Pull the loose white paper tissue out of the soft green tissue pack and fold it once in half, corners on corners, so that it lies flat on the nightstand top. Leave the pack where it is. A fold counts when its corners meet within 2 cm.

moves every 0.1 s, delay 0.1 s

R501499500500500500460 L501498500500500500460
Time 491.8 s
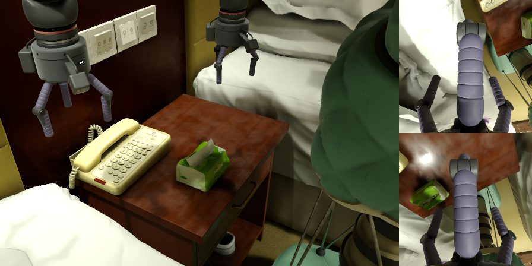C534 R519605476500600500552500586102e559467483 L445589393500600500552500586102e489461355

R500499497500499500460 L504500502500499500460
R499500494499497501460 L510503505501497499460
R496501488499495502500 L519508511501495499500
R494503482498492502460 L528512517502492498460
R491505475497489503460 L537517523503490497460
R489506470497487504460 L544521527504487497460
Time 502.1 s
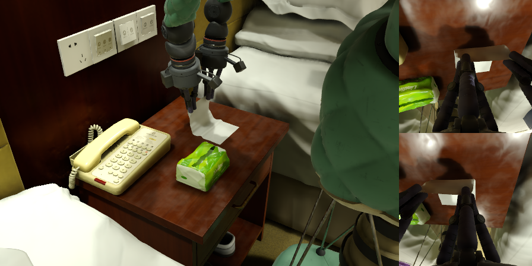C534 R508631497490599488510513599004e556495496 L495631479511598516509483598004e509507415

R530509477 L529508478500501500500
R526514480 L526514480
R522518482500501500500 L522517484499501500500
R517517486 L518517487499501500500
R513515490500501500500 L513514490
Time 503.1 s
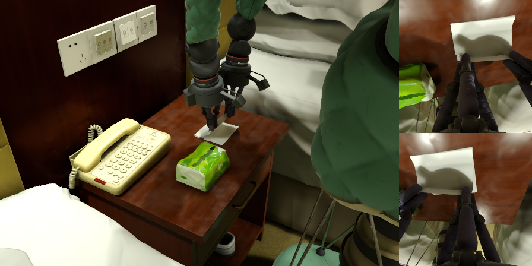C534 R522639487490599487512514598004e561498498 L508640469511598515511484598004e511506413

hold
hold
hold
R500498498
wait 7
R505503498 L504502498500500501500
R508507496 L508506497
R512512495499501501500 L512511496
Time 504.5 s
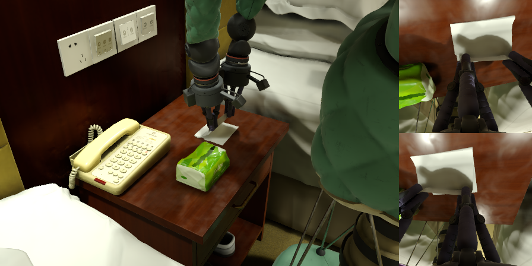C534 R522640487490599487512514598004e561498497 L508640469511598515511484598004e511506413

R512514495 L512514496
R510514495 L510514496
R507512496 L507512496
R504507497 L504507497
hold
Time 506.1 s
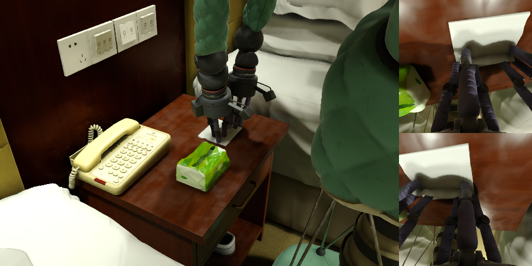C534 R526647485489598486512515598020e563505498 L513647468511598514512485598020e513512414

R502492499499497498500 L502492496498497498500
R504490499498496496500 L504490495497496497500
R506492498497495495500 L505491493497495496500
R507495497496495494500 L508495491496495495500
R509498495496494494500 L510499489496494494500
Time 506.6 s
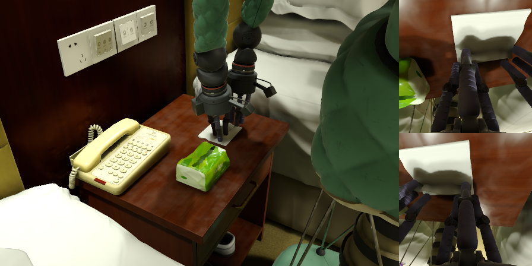C534 R527645485493598484509517598020e562503499 L514644467513598512508487599020e513510414

R509502495496494494500 L510503488496494494500
R509505495497495495500 L509505489497495494500
R506506497498496496500 L506506492498496496500
R504506497498497497500 L504506494498497497500
R502504499 L502505497
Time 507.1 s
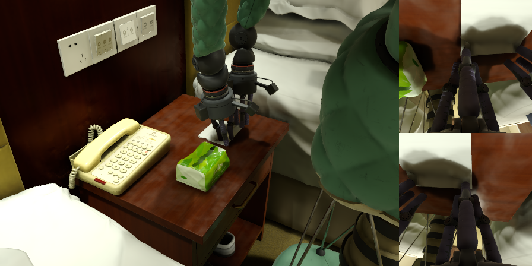C534 R531646483503598478503522598020e561505500 L518646462520598508499492600020e511511413

R501503499 L502504498
R501501500
hold
hold
R501492500500500500530 L500492498500500499530
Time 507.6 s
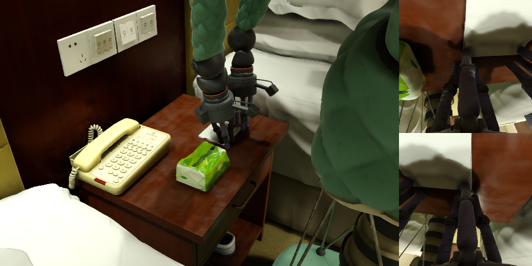C534 R531648483504597477502523597020e561507499 L518648462521597507498493600020e511513413

R502483501 L499482496
R503467504 L497466495
R504453507 L494453493e490457495
R506442511 L490442490
R507437515 L487437488
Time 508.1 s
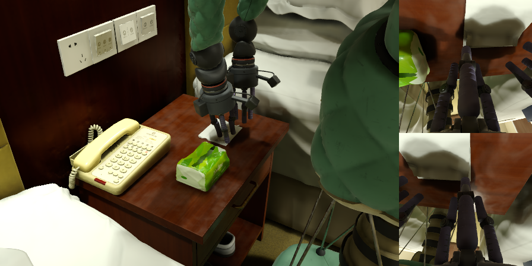C534 R532639485504597477502523597044e562498500 L517639461522597507498493600037e510504412

R507438517 L485438487
R506443516 L486444488
R505456513 L489456490
R504468509 L492468492
R503482504 L496482495
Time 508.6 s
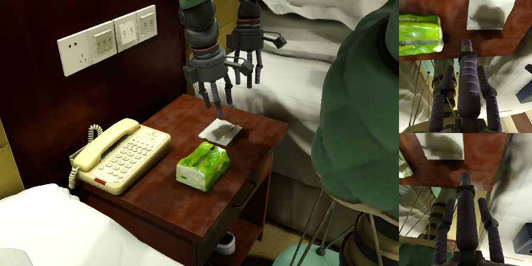C534 R534615492504597477502523597050e569476501 L512615456522597508497493600050e506482405

R501491502 L498491497
hold
hold
hold
hold
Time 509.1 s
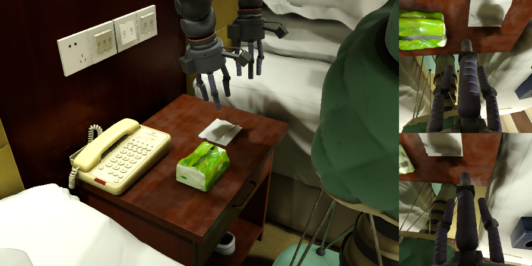C534 R535611493504597477502523597050e571473501 L510611455522597507498493600050e506478403

hold
hold
hold
hold
hold
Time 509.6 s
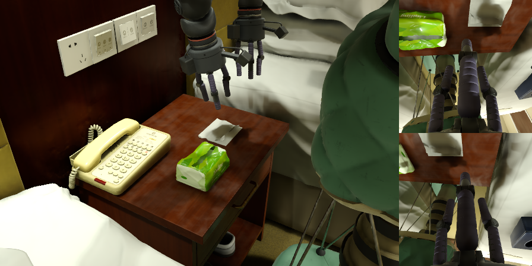C534 R535611493504597477502523597050e571473501 L510611455522597507498493600050e506478403

hold
hold
hold
hold
hold
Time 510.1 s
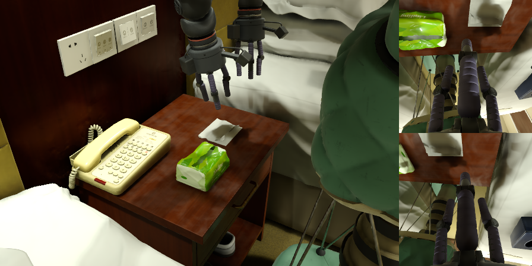C534 R535611493504597477502523597050e571473501 L510611455522597507498493600050e506478403

done
